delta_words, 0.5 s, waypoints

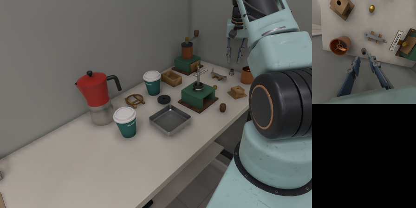R 327 456 928, 4 99 15, -95 -1 30, 30. Base. Camera 543, -6 59 80, 99 10 0

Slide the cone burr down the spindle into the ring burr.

R left 3 down 47 tipaway 0 B500500500
